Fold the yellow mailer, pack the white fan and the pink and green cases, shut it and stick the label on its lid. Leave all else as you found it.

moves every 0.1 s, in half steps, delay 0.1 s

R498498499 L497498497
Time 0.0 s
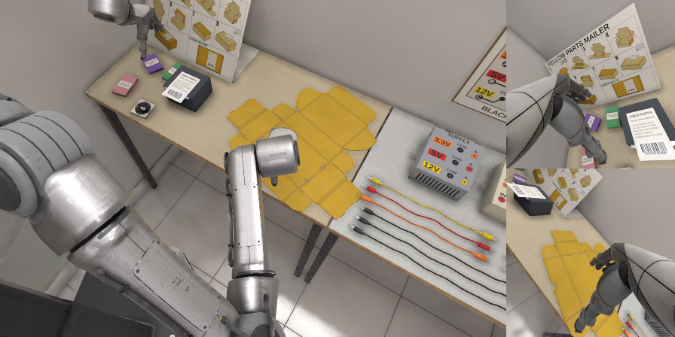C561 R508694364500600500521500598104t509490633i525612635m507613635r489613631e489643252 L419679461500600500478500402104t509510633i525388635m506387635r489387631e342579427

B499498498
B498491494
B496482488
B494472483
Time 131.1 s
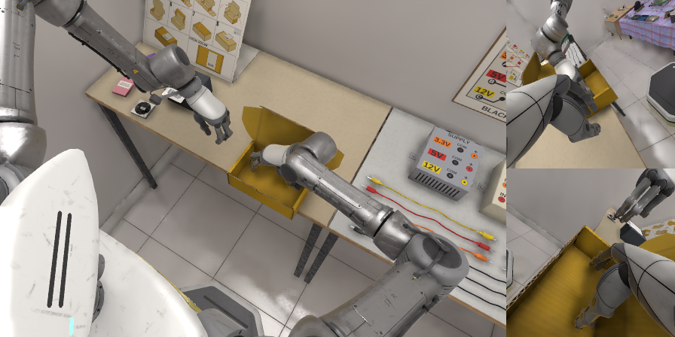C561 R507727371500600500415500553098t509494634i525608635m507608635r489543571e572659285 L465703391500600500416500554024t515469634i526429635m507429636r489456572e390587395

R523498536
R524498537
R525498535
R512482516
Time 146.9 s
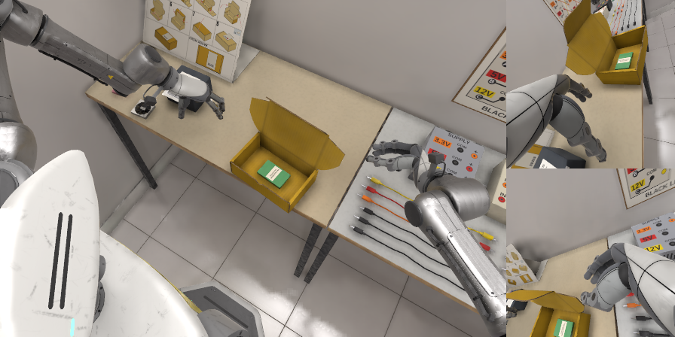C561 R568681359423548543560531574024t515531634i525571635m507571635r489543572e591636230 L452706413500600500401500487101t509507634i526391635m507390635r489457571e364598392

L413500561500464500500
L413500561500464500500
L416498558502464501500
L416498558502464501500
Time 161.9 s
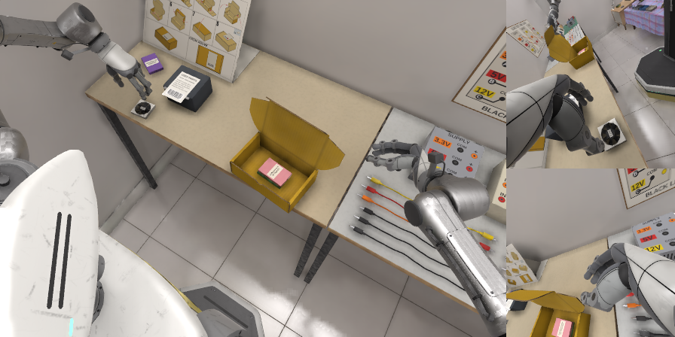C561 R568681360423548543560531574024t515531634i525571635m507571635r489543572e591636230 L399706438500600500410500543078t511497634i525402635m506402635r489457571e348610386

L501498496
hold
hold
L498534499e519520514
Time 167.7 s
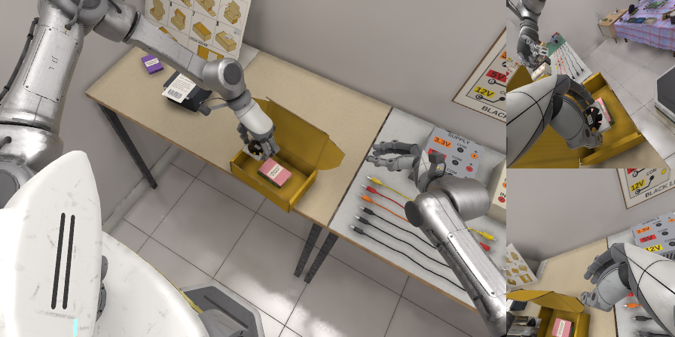C561 R568682359423548543560531574024t515531634i525571635m507571635r489543572e591636230 L498705379499600500421499562055t513485634i526414635m507414635r489453560e408604399

L555552464t500482497
L524580484501502498500t500482497
L503570497t500482498
L496544499t500482498
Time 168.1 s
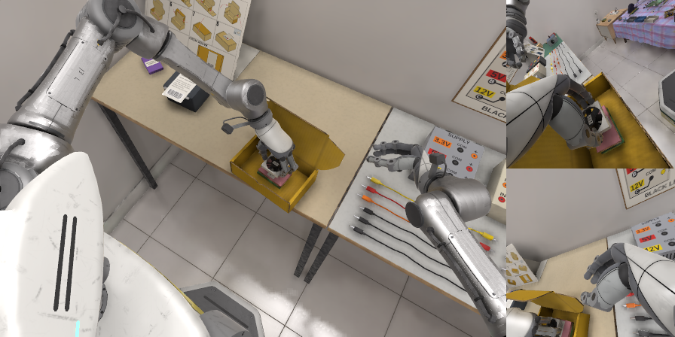C561 R569682359423548543560531574024t515531634i525571635m507571635r489543572e591636230 L508717373499600500423500564055t513485634i526414635m507414635r489453560e422613398

L496528499t500482498
L496526499t500482497
Lt500482497i500509499
L496504499t500482497
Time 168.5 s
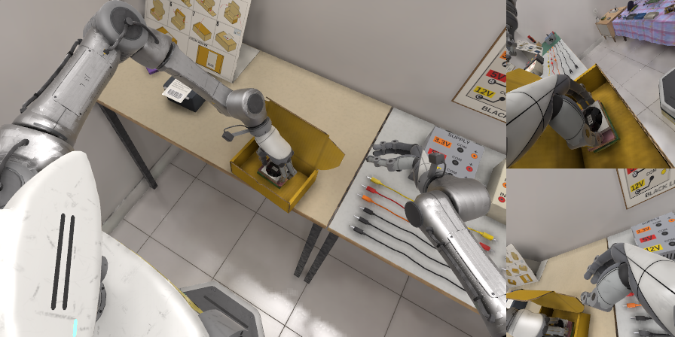C561 R568681359423548543560531574024t515531634i525571635m507571635r489543572e591636230 L508724373500600500423500563055t513485634i526414635m507414635r489453560e423620398

Lt500482497
Lt500482497
L498498499t500482497i499509499
Lt500482498
Lt500491499i499505499m500504499
Lt500500499i501500500m500501500
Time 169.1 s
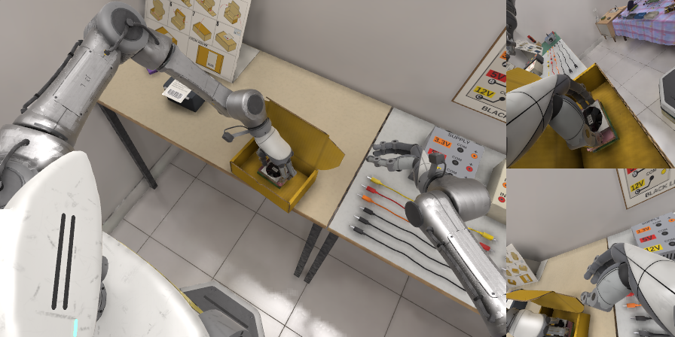C561 R568682359423548543560531574024t515531634i525571635m507571635r489543572e591636230 L508724373500600500423500563055t513485634i526414635m507414635r489453560e423621398

Lt500501500i500499500m500499500
Li500499500m500499500
Li500499500m500499500
Lt500501500i500498500m500499500
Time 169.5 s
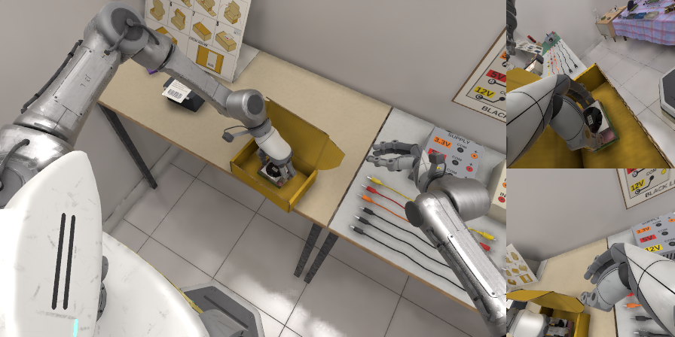C561 R568682359423548543560531574024t515531634i525571635m507571635r489543572e591636230 L508724373500600500423500563059t512487634i526413635m507412635r489453560e423621398

Lt499504500i500495500m500495500
Lt499505500i499495500m500495500r500502505
Lr500503507
Lt500501500r500503507
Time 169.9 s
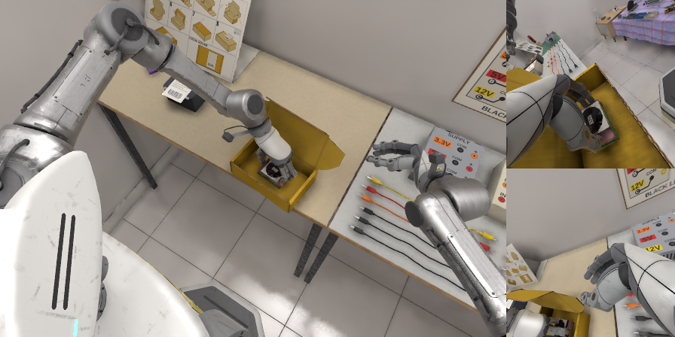C561 R568682359423548543560531574024t515531634i525571635m507571635r489543572e591636230 L508724373500600500423500563067t512491634i526408635m507407635r489455563e423621398

L496480499r500501506
L496446499
L498422499r500500503
L498414499
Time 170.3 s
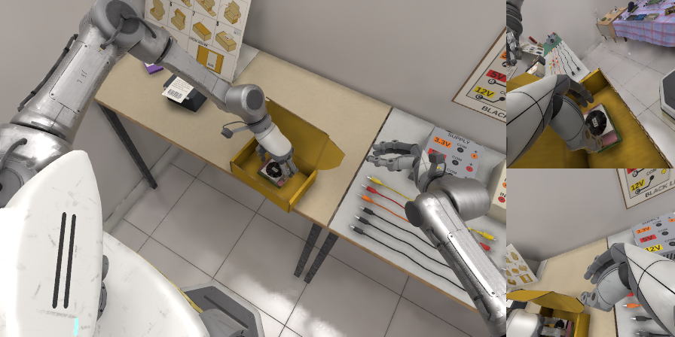C561 R568682359423548543560531574024t515531634i525571635m507571635r489543572e591636230 L508717373500600500423500563068t512492634i526407635m507407635r489456570e422617398

L489430507494494500500t501496500i500504500m499503500
L474460525485480502500t501492500i500507500m499507500
L462482537478472504500t502490500i500510500m500510500
L457490539475470505500t502489500i500511500m500511500
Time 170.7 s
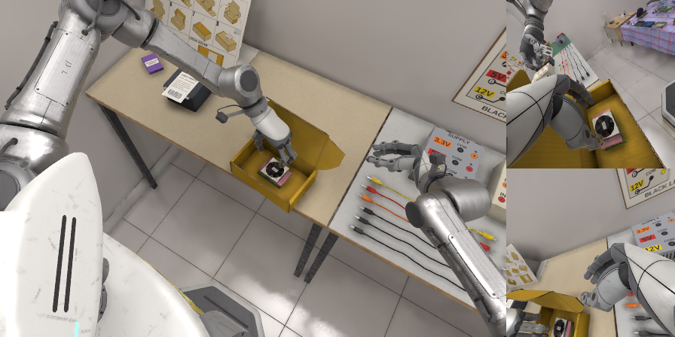C561 R569682359423547543560531574024t515531634i525571635m507571635r489543572e591636230 L505705376499600494417503556058t513486634i526412635m506412635r489457571e416607398

L459490538475470505500t502490500i500511500m500511500
L460490536478470504500t501491500i500511500m500511500
L459490538478470504500t501491500i500505500m500505500
L457490537478470504500t500498500i500505500m500505500
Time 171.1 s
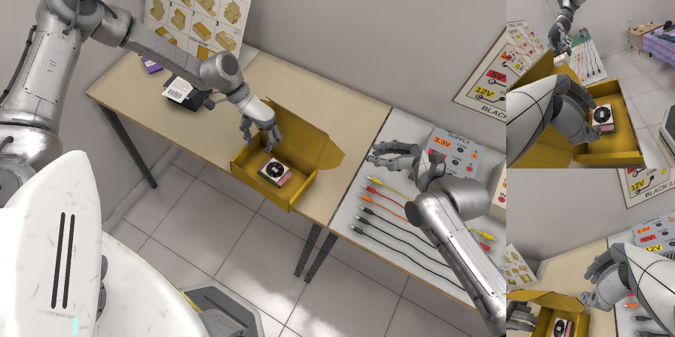C561 R568682359423548543560531574024t515531634i525571635m507571635r489543572e591636230 L497703383500597476407508535032t515474634i526426635m507426635r489457571e404609400

L457490537478470504500t500498500
L457490537476470503500t500501500i500501500m500501500
L459490538476470503500t500494499i500502499m500502499r500500499
L457492537478470504500t500499500i500501500m500501500r499500500
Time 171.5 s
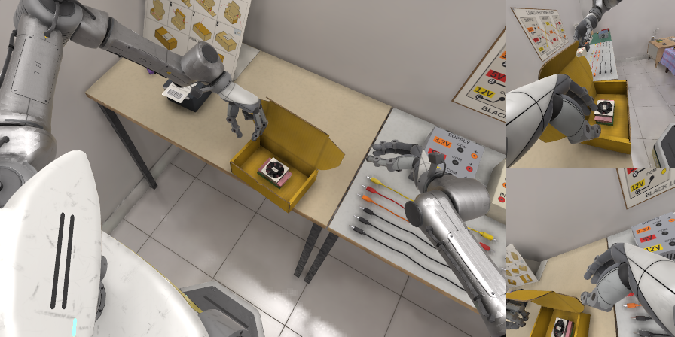C561 R568682359423548543560531574024t515531634i525571635m507571635r489543572e591636230 L488701391504592460401510512027t515472634i526429635m507428635r489457571e392611400

L458490535478470504500t500498500m500501500r500499500
L458490535478470504500t500493498i499504499m500504499r500500498
L462490535478470504500t500501500i499500500m501500500r501500500
L466490536476470503500t500502501i500498501m500499501r500500501
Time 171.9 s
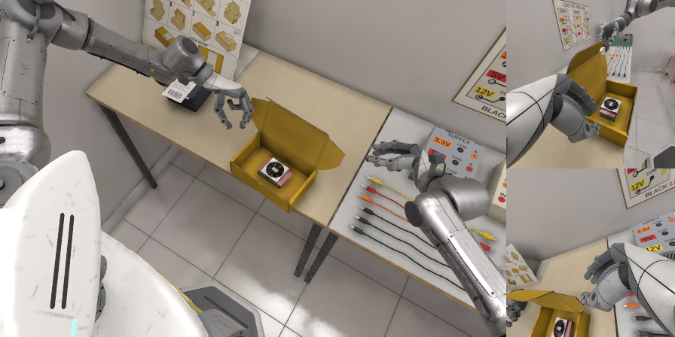C561 R568681359423548543560531574024t515531634i525571635m507571635r489543572e591636230 L480699399512584447401507488018t516466633i525432635m507431634r489456570e382612399

L472486537476470503500i501497501m500498501
L480484538478470504500
L488482538477470506500
L497480539477470506500
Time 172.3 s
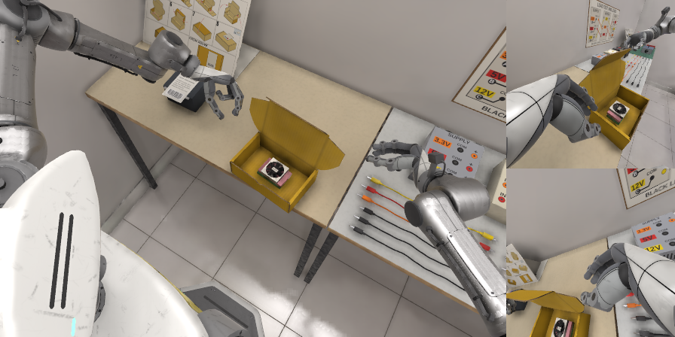C561 R568682359423548543560531574024t515531634i525571635m507571635r489543572e591636230 L475696407523574437406500466024t515470634i526429636m507430635r489456572e376612398

L504476541478470504500
L509474540478470504500
L511474541478470504500
L511476539478470504500
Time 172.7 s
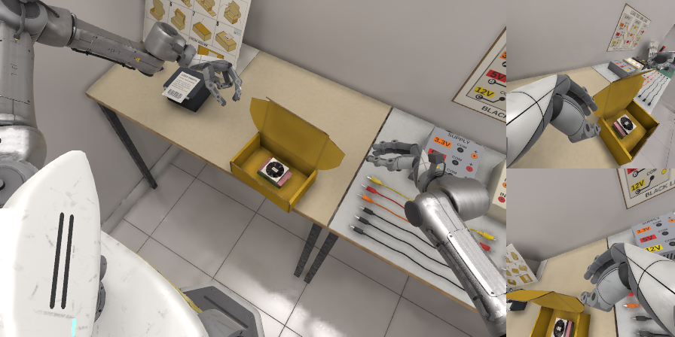C561 R568682359423548543560531574024t515531634i525571635m507571635r489543572e591636230 L477690416535564432416489447024t515470634i526429636m507430635r489456572e375610397

L511474539478470504500
L511474541478470504500
L511474539478470504500
L513474539478470504500
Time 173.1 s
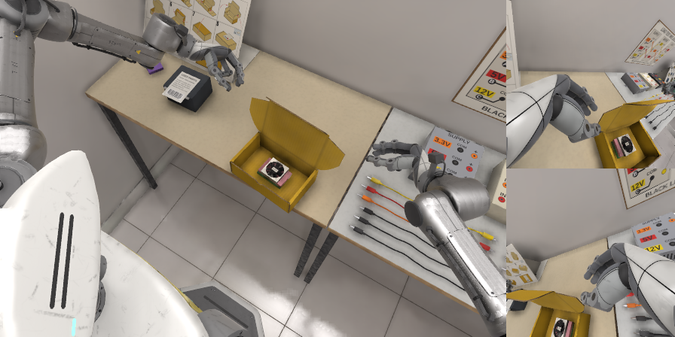C561 R568681359423548543560531574024t515531634i525571635m507571635r489543572e591636230 L480685424549553431430477433024t515470634i526429636m507430635r489456572e377608398

L510478530484476504500
L502490513493488502500
hold
hold
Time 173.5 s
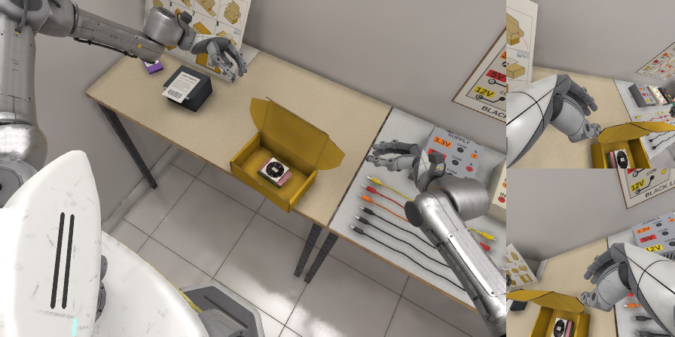C561 R568682359423548543560531574024t515531634i525571635m507571635r489543572e591636230 L482681430557548433440469426024t515470634i526429636m507430635r489456572e379606398

L499498498
R484506506 L508506486501500498500
R461520518502500499500 L526520464503500497500
R446530527505500497500 L538530449
R441532530505500497500 L542534444503498497500
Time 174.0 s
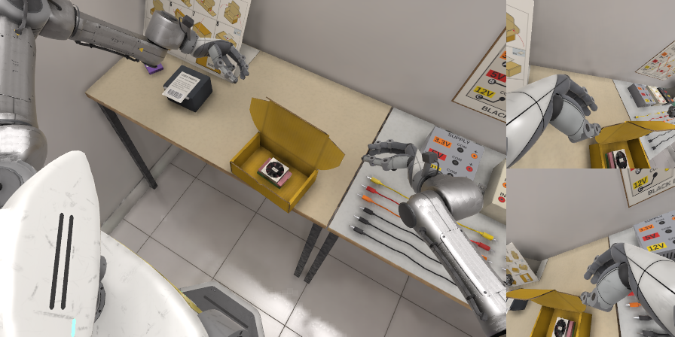C561 R565684361423548543560530574024t515531634i525571635m507571635r489543572e591639232 L485683427557548433440470426024t515470634i526429636m507430635r489456572e378608398

R444530527 L539532447
R452524521 L532526457
R459520519 L527520464
R463522518 L525520466
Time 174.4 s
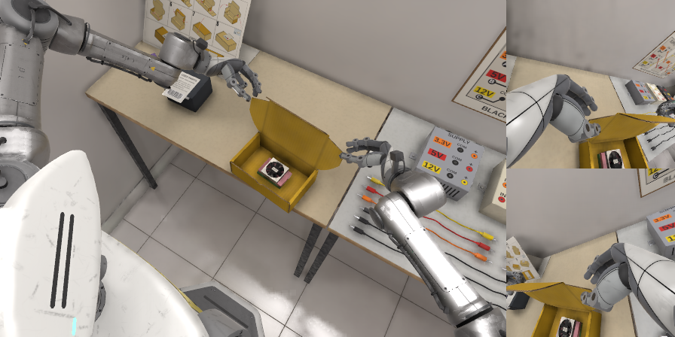C561 R554690367424548544560528575024t515531634i525571635m507571635r489543572e588652237 L493690416559548434440472425024t515470634i526429636m507430635r489456572e379616399

R471516514e489526524 L518516474
R486508506 L508508486
hold
L499498498
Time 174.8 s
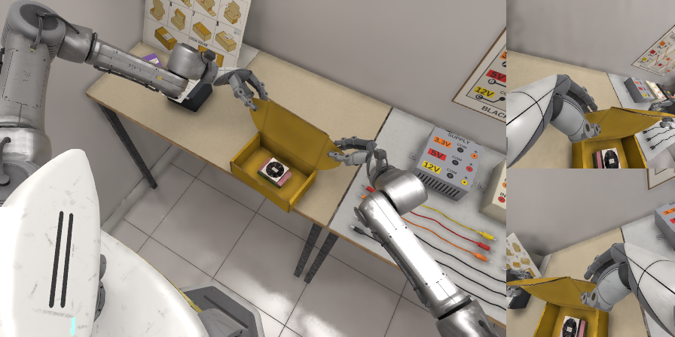C561 R548694371424548544560528575024t515531634i525571635m507571635r489543572e585658241 L498694412559548434440472425024t515470634i526429636m507430635r489456572e380621399

Rt500502500i500497500m500497500 Lt501496500i500504500m500504500
Rt501504500i500495500m500496500 Lt501494500i500505500m500505500
Rm500496500 Li500506500m500505500
Rt500503500i500495500m500496500 Lt501495500i500506500m500505500
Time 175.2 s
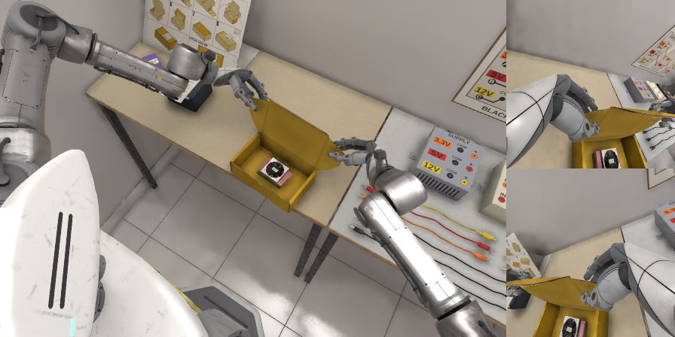C561 R548694370424548544560528575020t516532634i525568635m507568635r489543572e585658241 L497694412559548435440472425018t516467634i526432636m507433635r489456572e380621399

Rt500503500i500495500m500496500 Lt501496500i500506500m500505500
Ri500495500m500496501 Lt501496500i500506500m500505500
Rt500503501i500495500m500496501 Lt501496500i500506500m500505500
Rt500503501i500495500m500495500 Lt501496500i500506500m500506500
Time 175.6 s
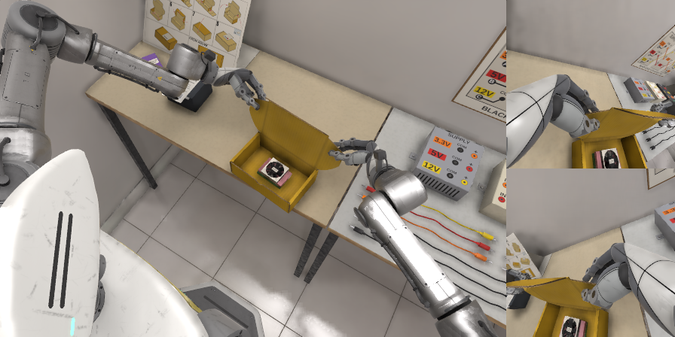C561 R548694370424548544560528575010t516536634i526562635m507563635r489543572e585658241 L498694412559548435440472425006t517461634i526439636m507439636r489456572e380621399

Rt501504500i500495500m500494499 Lt501496500
Rt501506500i500495500m500494500 Lt500497499i499503499m500502499
Rt500502500i500499500m500499500 Lt501489496i498506497m499504497r500500498
Rt501507497i499497498m499498498r500500499 Lt502481493i497509496m499507495r500500497
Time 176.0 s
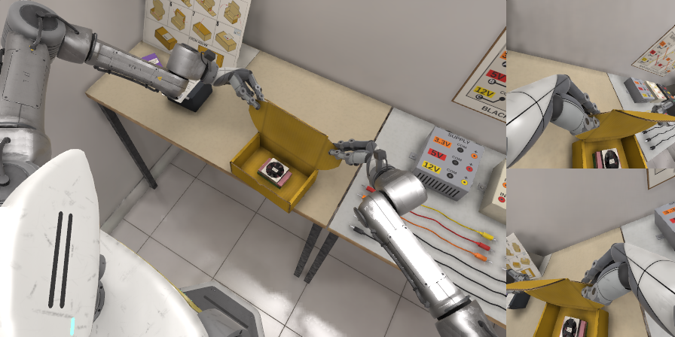C561 R548694370424548544560528575001t517540635i526557636m507557635r489543572e585658241 L497694412559548435440472425000t517460635i526444636m507443636r489456572e380621399

Rt501515494i498494497m499495496r500500497 Lt502480492i497509496m499508495r500500497
Rt502520492i498491496m499492495 Lt502480492i497510496m500509495r500500497
Rt502518493r500500497 Lt502481493r500500497
Rt501518493m499492496r500500497 Lt502481493m499509496r500500497
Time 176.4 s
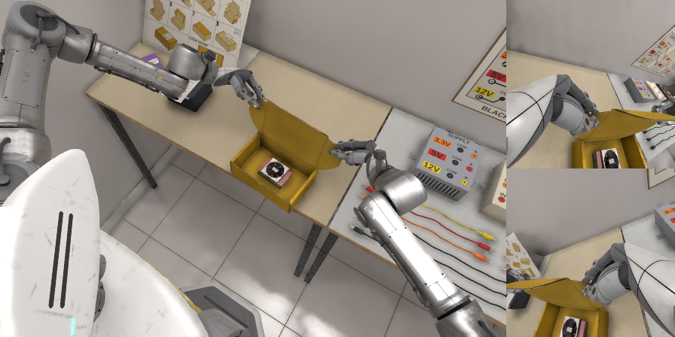C561 R548694371424548544560528575000t517542634i525556635m507557634r489544569e585658241 L498694412559548435440472425000t517457634i525444636m507443635r489456568e380621399

Rt501518493r500500497 Lt501481493r500500497
Rt501518493r500500497 Lt501481493r500499497
Rt501518493r500501497 Lt501481492r500499497
Rt501518493r500501497 Lt501481492r500499497
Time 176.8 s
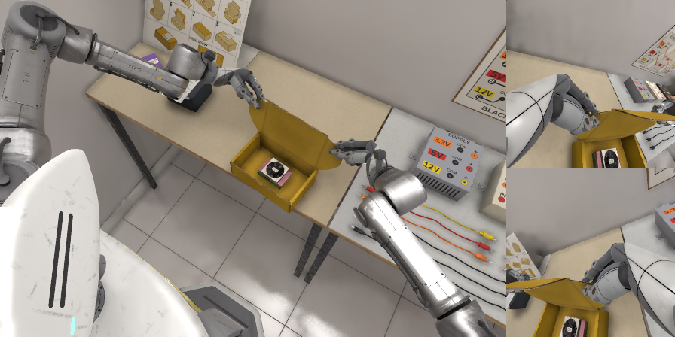C561 R548694371424548544560528575000t517542634i526556635m506557634r489544566e585658241 L498694412559548435440472425000t517457634i526444636m506443635r489456564e380621399

R499496498t501518493r500501497 Lt501481492
Rt501518493r500501497 Lt501481492r500499498
Rt501518493 Lt501481493
Rt501518493r500501499 Lt501481493r500499499
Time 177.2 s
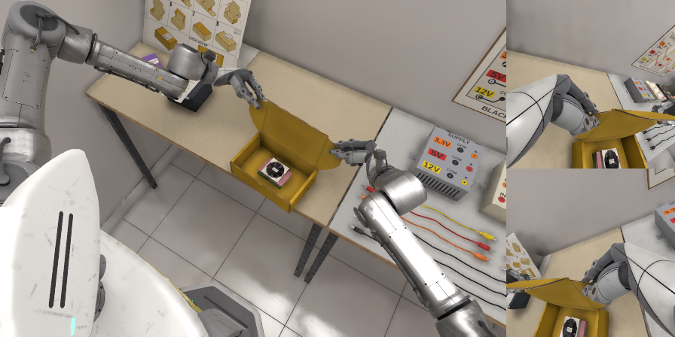C561 R548694371424548544560528575000t517542634i526556635m506557634r489545562e585658241 L498694412559548435440472425000t517457634i526444636m506443635r489455561e380621399

Rt500518493r500501499 Lt501481493
Rt500518493i497491496 Lt501481493
R497498497501502498500t500518493 L497498497502498501500t501481492
R492496493500514494500t500518493 L497498491506486502500t501481492
R486496490498526491500t500518493 L494496484510472503500t500481492
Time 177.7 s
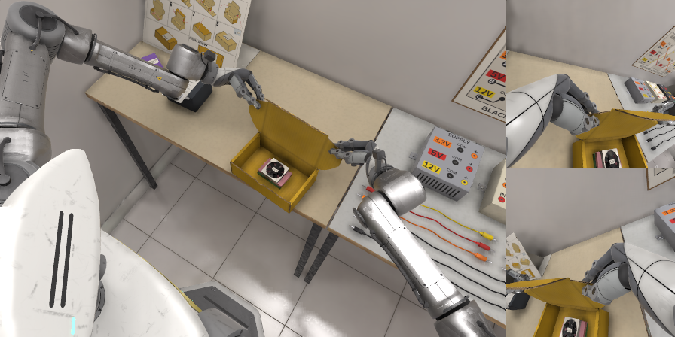C561 R548694371425549545562527574000t517542634i525556635m506557634r489546560e585659241 L498694412560549436441472424000t517457634i526444636m506443635r489454560e379621399

R483494488497534489500t500518493 L491496481511466505500t500482493
R481494492500536487500t500518494m500492496 L491496481511466503500t500482493
R483494495500536487500t500517494 L495496482511464503500t500482493
R481494494499536489500t499517494e463558526 L499496481511464503500t500482493
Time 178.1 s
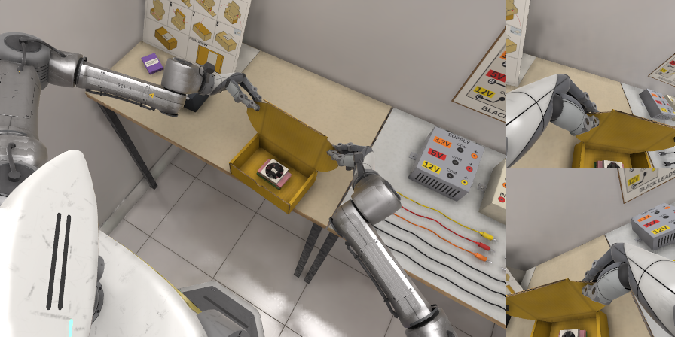C561 R546693369443555560580522556000t517542634i525556635m506557635r489546560e578673239 L496693410571556456462478410000t517457634i525444636m506442636r489454560e367635395

R481494494499536489500t499517493e462552535 L501496477511464503500t500482493
R481496494499536489500t499517493m499491495e458550542 L501494477512464502500t500482493m500510494
R478496496500536487500t499516494m499490495e456546547 L503494476510464501500t499482493
R476496497500536487500t499515494e456540556 L503496476510466503500t499483493m499511494
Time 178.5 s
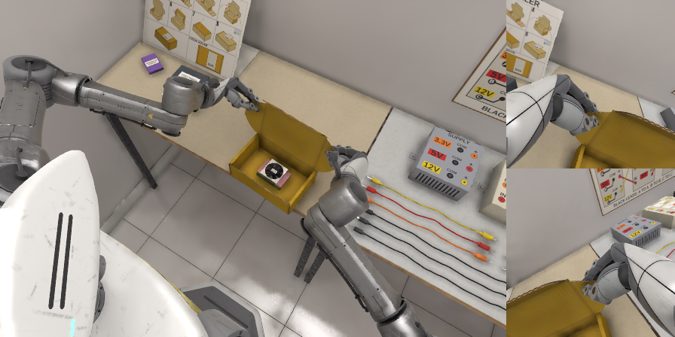C561 R545693368465560572593515532000t517543633i525556635m507558635r489546560e571684244 L495693408577561482489485402000t517456634i526444636m507441636r489454560e365648391

R476494497499536489500t498515494m499489494e456536562 L505496476511466503500t499483494m498512494e542562492
R476496497499536489500t498515494 L506496475511464503500t499484494e551580484
R472498496502536492500t498515494 L505498468509464498500t499484494e552592474
R466498494507536496500t498515495 L503500461506466493500t499484494e553598464
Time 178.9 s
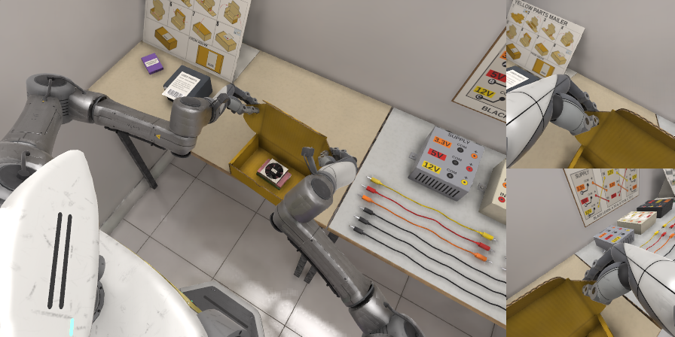C561 R542692366491562578600507506000t517544633i525557635m506558635r489546560e562691254 L494692405577563507515493401000t518456634i526443636m507441636r489454560e372660389

R461500492511536499500t498515494e422550545 L503500457503466489500t499484494i497512495e554604454
R459500492514532502500t498515494m500491496e407558532 L503500457501466484500t499484493e552600445
R461504492520522508500t498516494e409556504 L502504459497476476500t499484494e529592438
R463508491527510514500t498516494i497488495m500493497e422552474 L503508461490490470500t499484493m499510495e500582431
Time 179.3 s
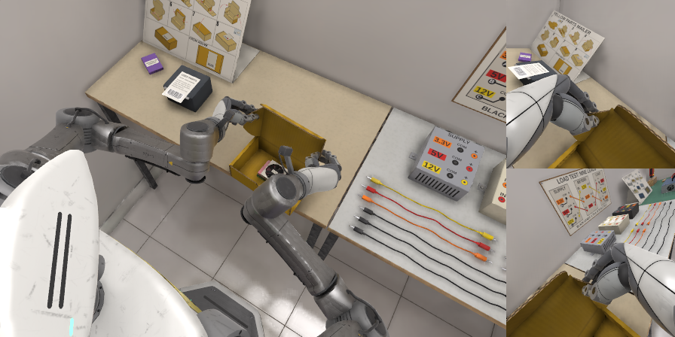C561 R536692365510556582598508482000t517542634i525558635m507556634r489546560e546701262 L494692399578556527538492408000t517457634i526442636m507443635r489454560e381679380

R466508494532500518500t498517494e432548454 L505510464490500466500t499483493m499508496e480572427
R467510498534494519500t498517493e435542445 L508512467490504464500t499482493m499509496e473566425
R470512501535490517500t502519493i498488496e441536440 L511514470491510462500t502481493e469560422
R470516503533486514500t502519492e444530437 L511516470492514464500t502481493m499513495e469556417
